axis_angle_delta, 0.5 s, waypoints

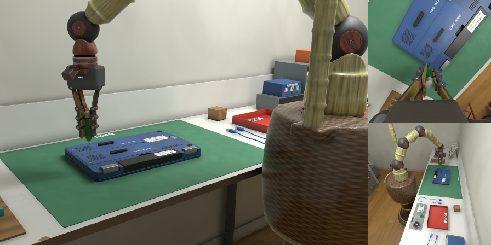R 468 516 133, -1 0 -100, -81 -59 1, 13. Base. Camera -498 965 448, 74 -61 -27, -63 -78 2

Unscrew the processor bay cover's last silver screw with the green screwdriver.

position: 0.4 -0.5 1.4; rotation: -0.01 -0.10 1.00 0.5; gripper: 0.0
base: 0.0 0.0 0.0
